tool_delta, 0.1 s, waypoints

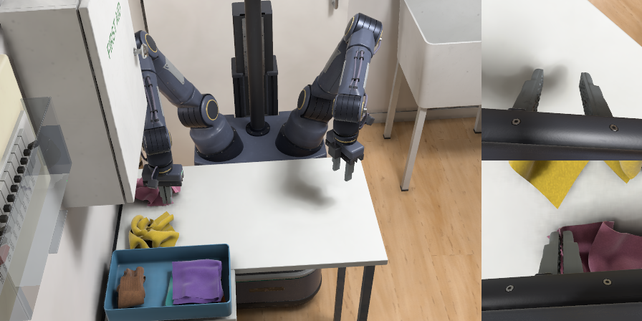R -283 1272 1277, 0 100 0, -100 0 6, 3. L 230 1188 1278, -1 100 0, 52 0 -85, 43. Base. Camera 2169, -3 66 75, 100 5 0

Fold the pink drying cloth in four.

R501482498500500500497 L500500500 B500500500
